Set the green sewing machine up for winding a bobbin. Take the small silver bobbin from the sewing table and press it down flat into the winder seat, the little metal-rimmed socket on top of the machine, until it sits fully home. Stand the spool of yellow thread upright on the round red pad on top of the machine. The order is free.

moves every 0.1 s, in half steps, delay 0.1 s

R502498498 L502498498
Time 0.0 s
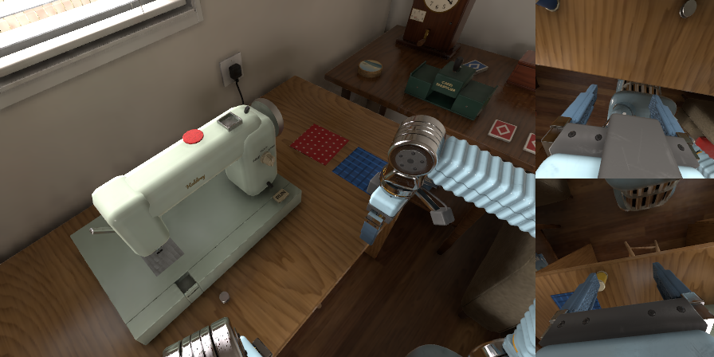C550 R553641334500600500430500428094e617609294 L483641261500600500570500572094e519610196

R502492498 L502492498
R500478500e498482500 L502476500e500482502
R500460500e498464500 L500460500e500464502
R502448498e498454500 L500450500e500454502
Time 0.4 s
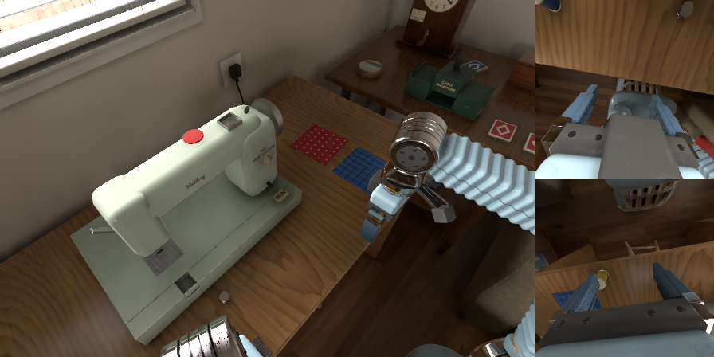C550 R553637334500600500430500428094e617605294 L483637261500600500570500572094e519607196

R502448498e496456500 L500450498e498456504
R500456498e498458500 L502454498e498458500
R500468500e502460500 L502466498e500460496
R502486500
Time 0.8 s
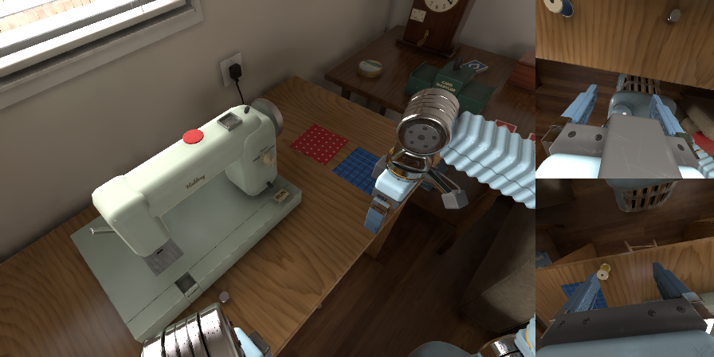C550 R553628334500600500430500428094e617598294 L483628261500600500570500572094e519600196

hold
hold
hold
hold
R502498500504498504460
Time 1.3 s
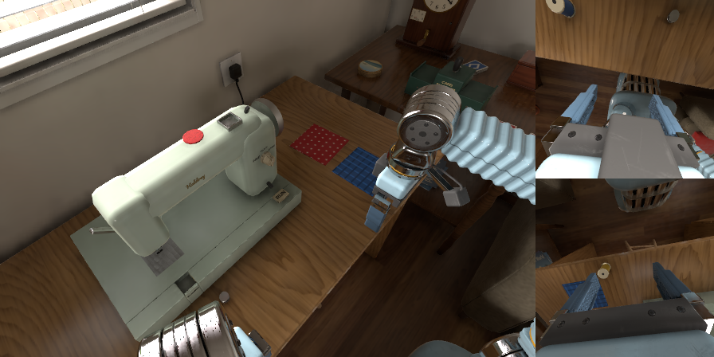C550 R553628334500600500430500428094e617596294 L483628261500600500570500572094e519597196

R504500502508496507500
R506500504511494513500
R506504506515490517500
R507506511519488521500
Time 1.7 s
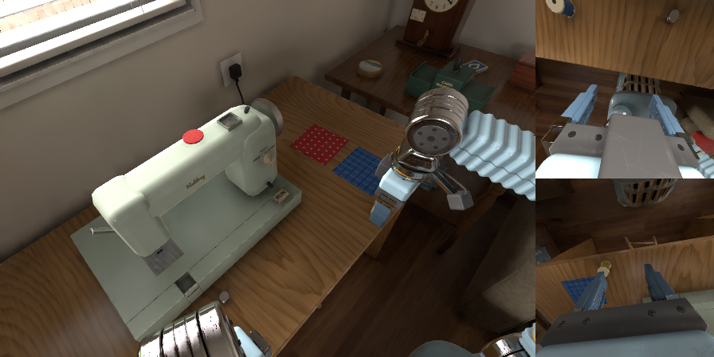C550 R554628335493600506433500426054e626596295 L483628261500600500570500572094e519597196

R507506513520486526500
R509506513522486528500
R509506513520486528500
R509506511520486528500
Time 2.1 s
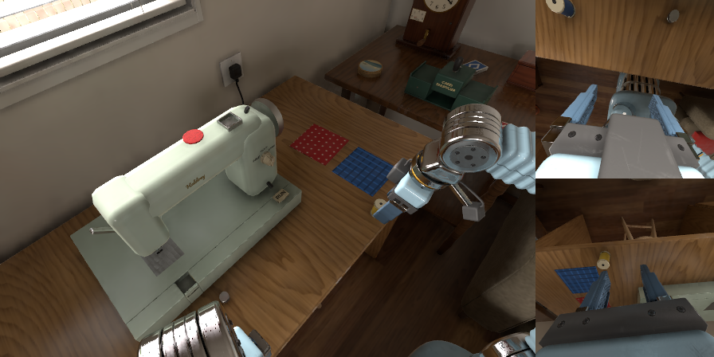C550 R555631338475595519441500420054e642600296 L483628261500600500570500572094e519597196

R509506511520486530500
R509506511518486529500
R509506511516486529500
R509506511516486529500
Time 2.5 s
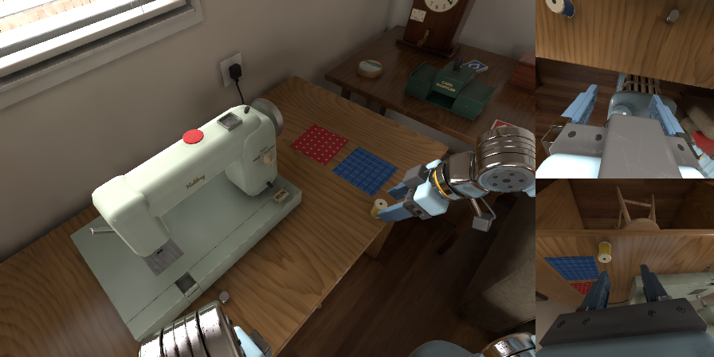C550 R557633340453584528449500414054e658607298 L483628261500600500570500572094e519597196

R511508511516486529500e569548511
R511508511516486529500
R511508513514486531500
R511508513512486531500
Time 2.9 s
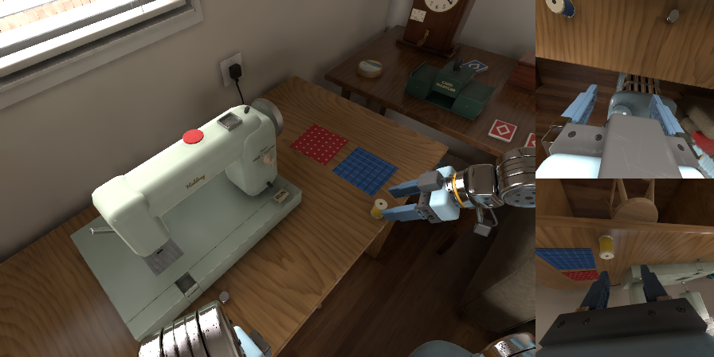C550 R558635342436571531457500410054e669615299 L483628261500600500570500572094e519597196

R511508511512486531500
R511508511512486533500
R511508511512486533500
R511508511510488531500
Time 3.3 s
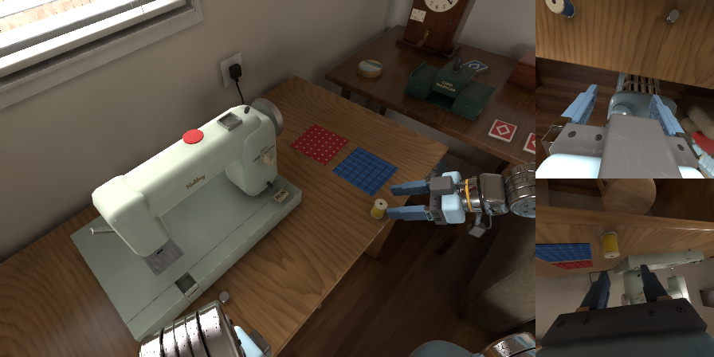C550 R561637346417548528468500405054e683631302 L483628261500600500570500572094e519597196

R511508511510488531500e538586531
R511508511508488529500e534590535
R509508509506488527500
R508504507504490522500
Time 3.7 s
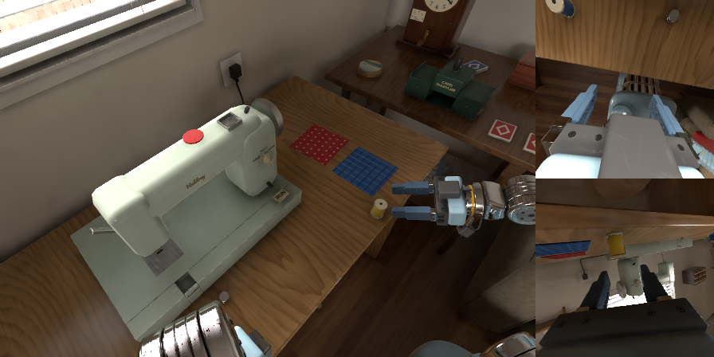C550 R563640348406527523477500403054e690649308 L483628261500600500570500572094e519597196

R506504504505492516500
R504502502503496510500
R502500500501498508500
hold
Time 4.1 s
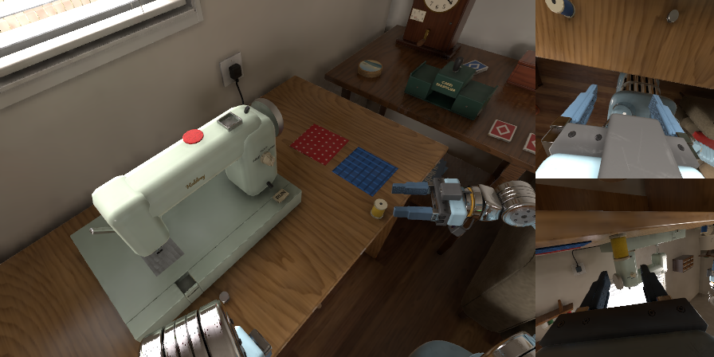C550 R564641350403516519481500402054e692658312 L483628261500600500570500572094e519597196

hold
hold
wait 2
R502494496
hold
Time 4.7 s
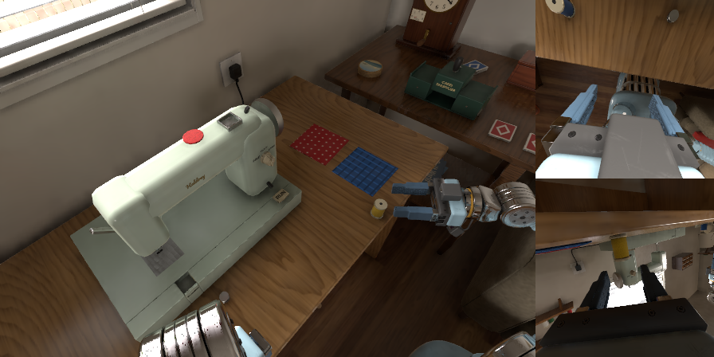C550 R564641350403515518482500402054e692659312 L483628261500600500570500572094e519597196

R500494498
hold
hold
R494506500
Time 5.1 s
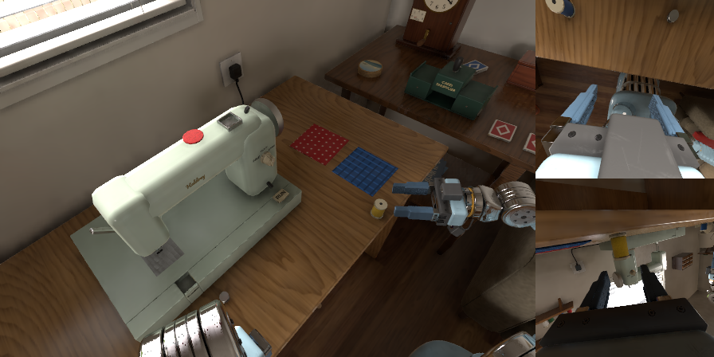C550 R564641350403515518481500402054e692658312 L483628261500600500570500572094e519597196

R486516501
R478526502
R474530502
R476526502
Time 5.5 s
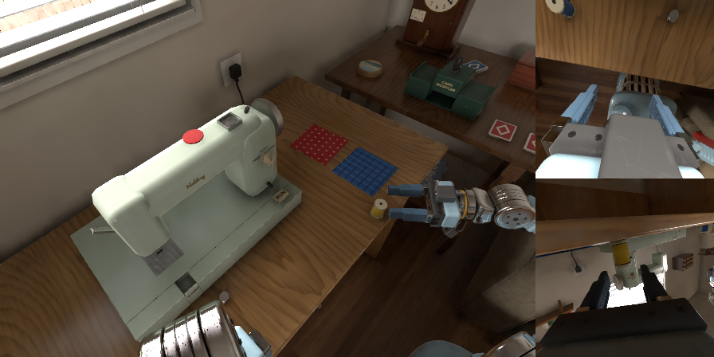C550 R561645350403515518482500402054e690656313 L483628261500600500570500572094e519597196

R482520503
R488514501
R492508499
hold
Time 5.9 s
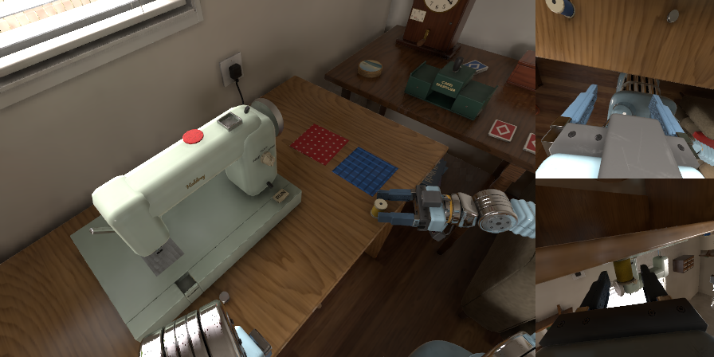C550 R557650351403515518482500402054e689654314 L483628261500600500570500572094e519597196

hold
hold
R500496498500500500471
hold
hold
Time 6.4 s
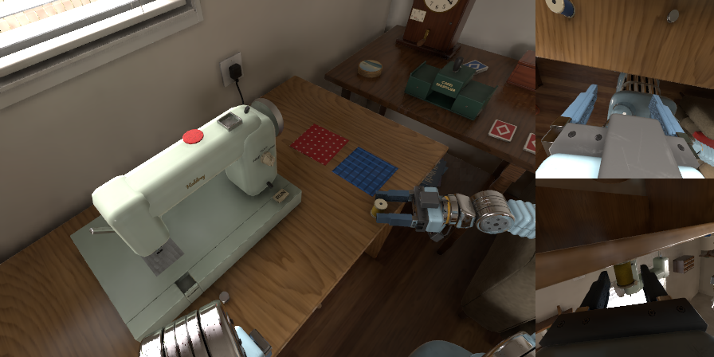C550 R557650351403515518482500402046e689654314 L483628261500600500570500572094e519597196

hold
hold
hold
R500498498500500500493
R500498498500500500504
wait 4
R496484494
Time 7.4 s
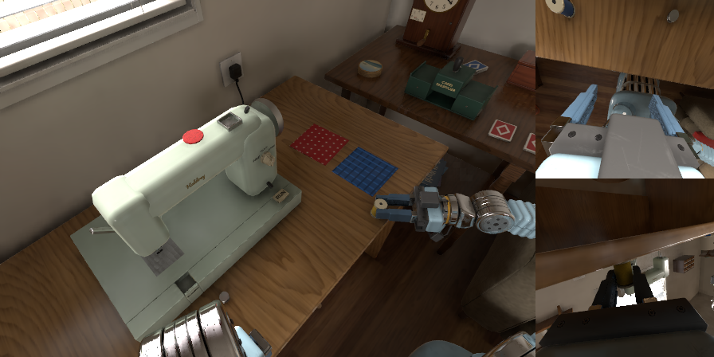C550 R557650351403515518482500402030e689654315 L483628261500600500570500572094e519597196

R491470489
R481446483
R469428480
R453416479502502500500
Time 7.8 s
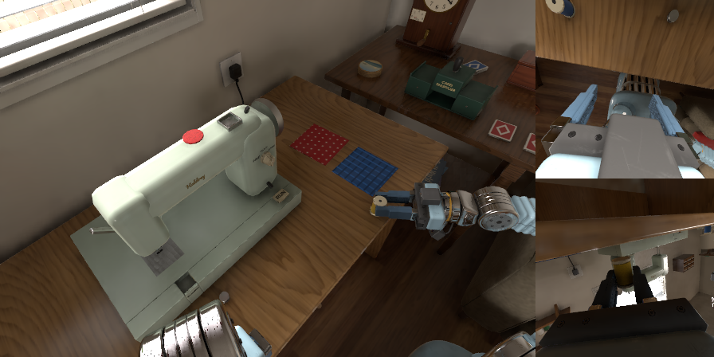C550 R553640348403515518481500402030e685645314 L483628261500600500570500572094e519597196

R439418482502504500500
R425424487500506502500
R416430492500508502500
R410434496500510502500
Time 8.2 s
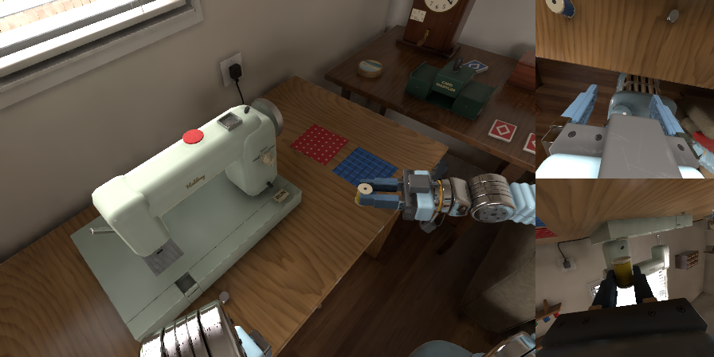C550 R538625346404515522478500403030e671622310 L483628261500600500570500572094e519597196

R410438496502510500500
R410438496502510500500
R414438496500512502500
R414434494500512502500
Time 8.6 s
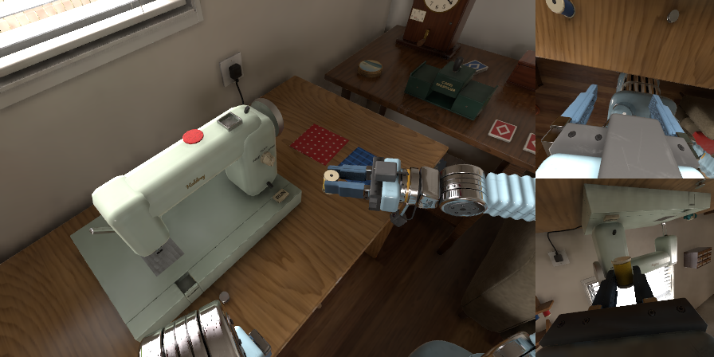C550 R519612345406515529471500404030e650604301 L483628261500600500570500572094e519597196

R416434492500510502500
R417430488502510500500
R419428486502510500500
R421426486500512502500
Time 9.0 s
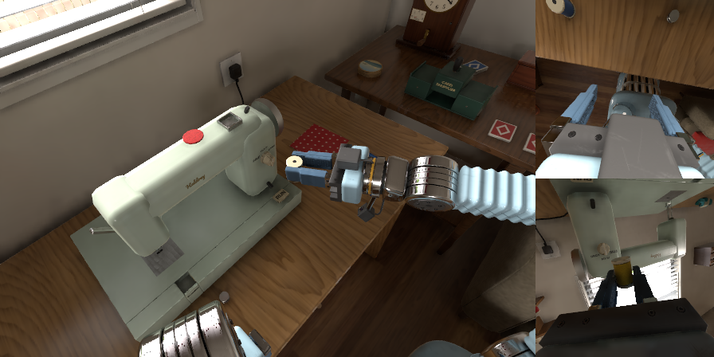C550 R501599343408516536464500407030e630596295 L483628261500600500570500572094e519597196

R423426486500510502500
R422428490502510502500
R418432498502510502500
R413442510502508502500
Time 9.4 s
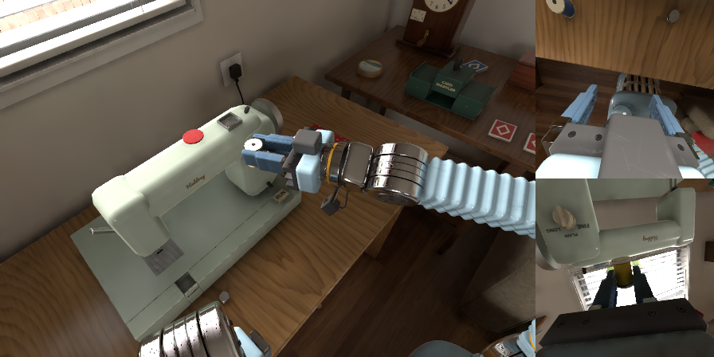C550 R483585341411515542457500410030e609595290 L483628261500600500570500572094e519597196

R412456526502506500500
R419474538500506502500
R429486543500504502500
R447494540
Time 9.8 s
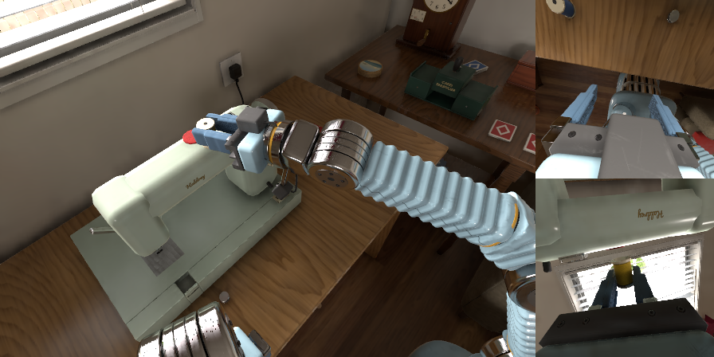C550 R465579348412515546454500411030e585603293 L482628261500600500570500572094e519597196

R461498535 L502496500
R476498526
R485498519
hold
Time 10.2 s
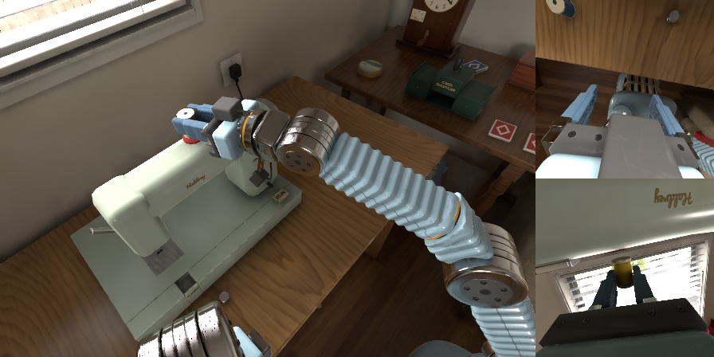C550 R458580354412515546454500411030e573610298 L482628261500600500570500572094e519597196

R502498502
hold
hold
hold
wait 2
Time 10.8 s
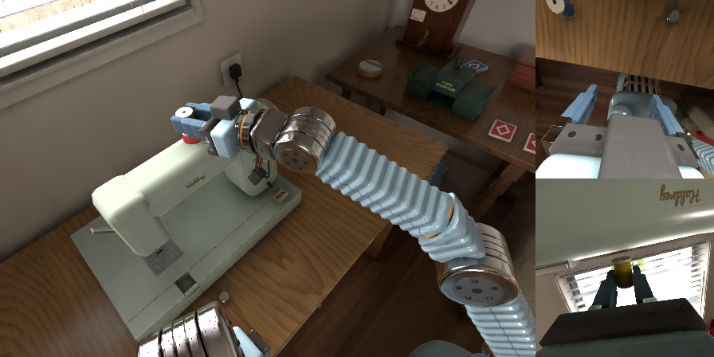C550 R458580354412515546454500411030e573611298 L482628261500600500570500572094e519597196

hold
R504496500
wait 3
R504500498
R504504498
R504506500
R502506500
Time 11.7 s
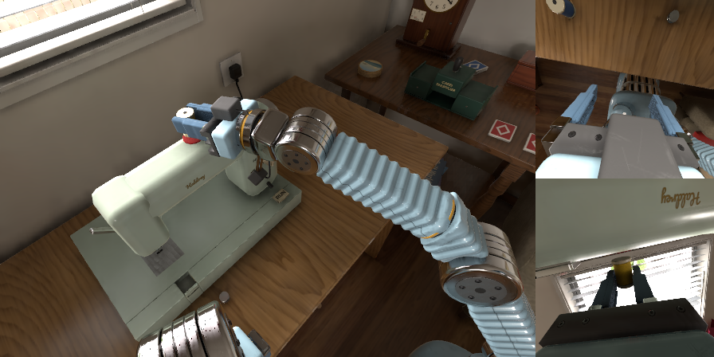C550 R459581354412515546454500411030e575610298 L482628261500600500570500572094e519597196

R502506498
R502506498
R502506498
R502506498
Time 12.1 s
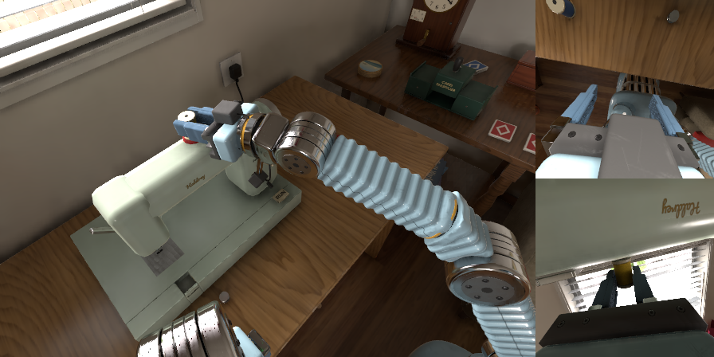C550 R458583354412515546454500411030e576609298 L482628261500600500570500572094e519597196

R504508498
R502496500
R502498500
hold
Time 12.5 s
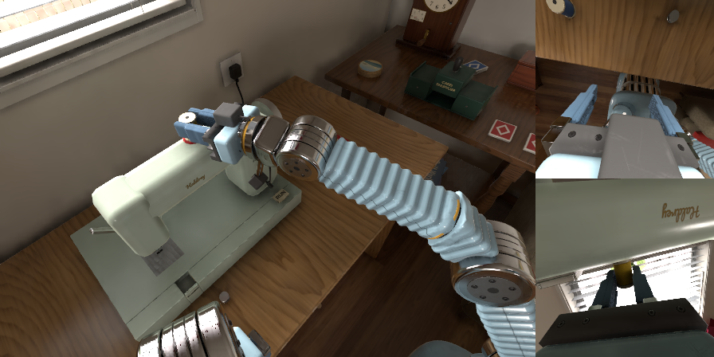C550 R458583354412515546454500411030e576609298 L482628261500600500570500572094e519597196

hold
hold
hold
R502496498500500500526
hold
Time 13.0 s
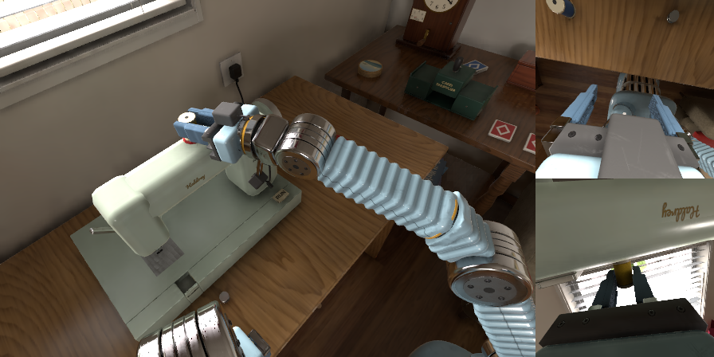C550 R458583354412515546454500411030e576609298 L482628261500600500570500572094e519597196

hold
R504498500
hold
hold
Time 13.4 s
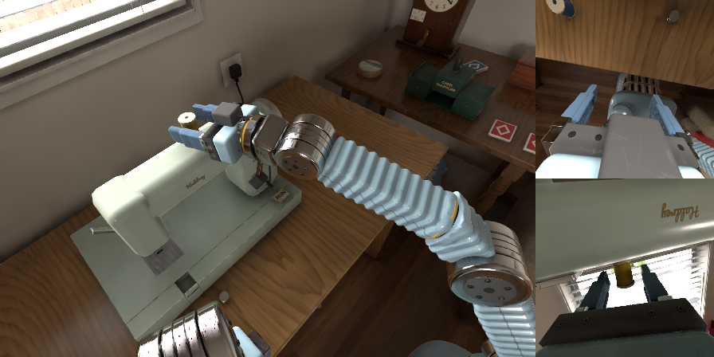C550 R458583354412515546454500411056e576609298 L482628261500600500570500572094e519597196

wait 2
R513492493
R525488486502500500500
R544486471510498497500
R557494456521494489486
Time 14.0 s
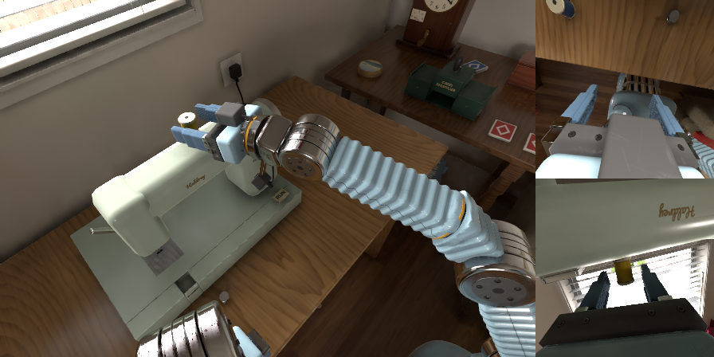C550 R462582352412514546454501411056e583604295 L482628261500600500570500572094e519597196

R562508440540488477500
R555524432561484466500
R535540432573480459500
R517548437579478458500
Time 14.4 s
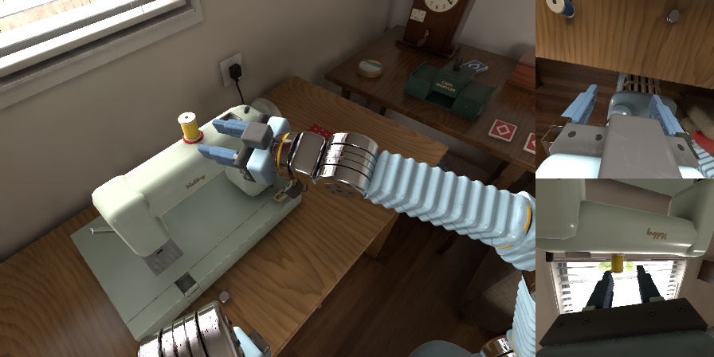C550 R473585340411515543466539414042e600597290 L483628261500600500570500572094e519597196

R504556444583476456500
R498556448583476458500
R496558450583474460500
R496558450583474460500
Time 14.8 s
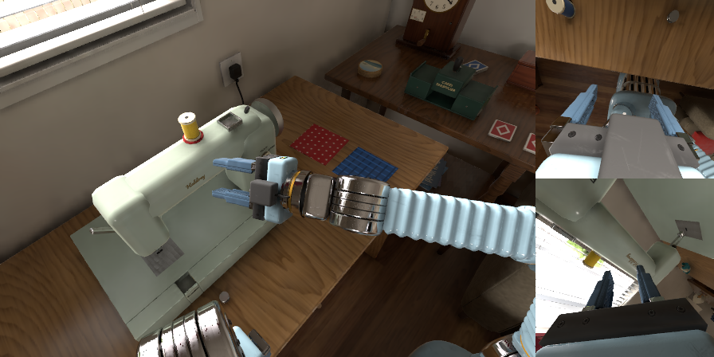C550 R473597328409519538498587451042e605595289 L482628261500600500570500572094e519597196

R497560454583472462500
R495560454583472462500
R497562458583470464500
R497562460585470466500
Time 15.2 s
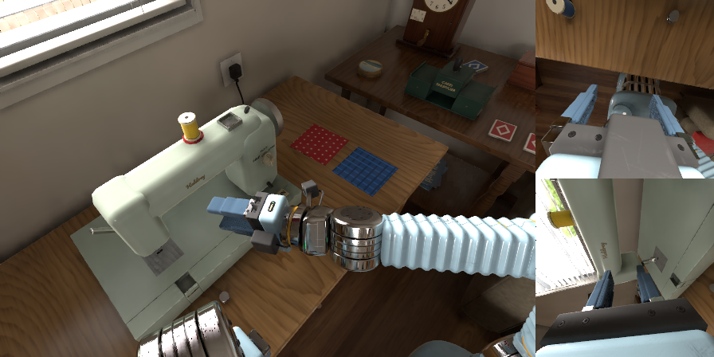C550 R472610319408524532529595512042e605595288 L482628261500600500570500572094e519597196

R497562462585468468500
R497564462585468468500
R499566464582468472500
R499568464580466472500
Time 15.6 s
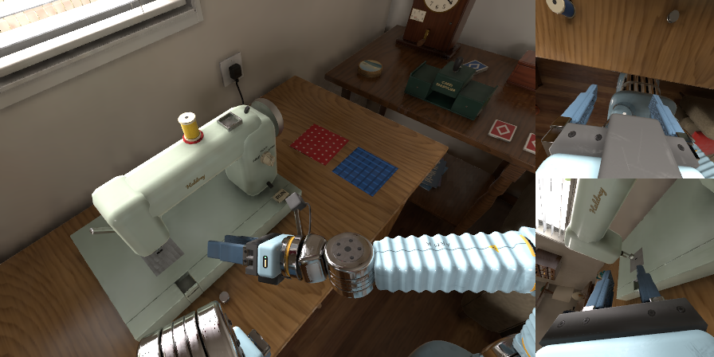C550 R471624311408528527539560570042e604595286 L482628261500600500570500572094e519597196

R499568464574468475500
R500564466564472481500
R502554474545480485500
R504542478531486490500
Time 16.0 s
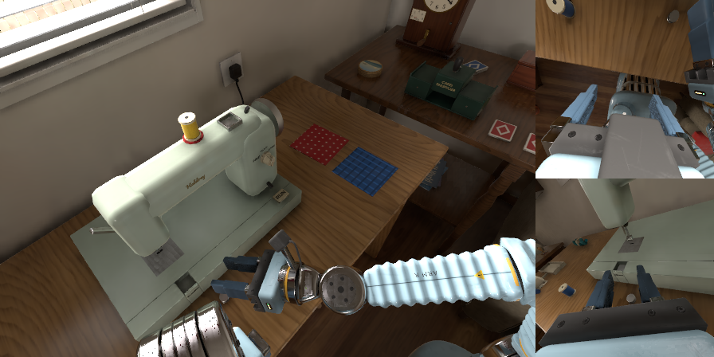C550 R471637304407531522528516595042e602596287 L482628261500600500570500572094e519597196

R503528484516492495500
R503518492506496498500
R502508496
R502500498500500500500
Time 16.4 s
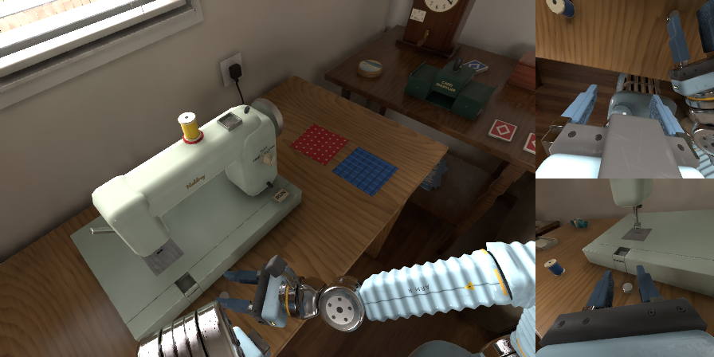C550 R471645301408532520521500598042e600596289 L482628261500600500570500572094e519597196

hold
hold
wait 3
R500496500
hold
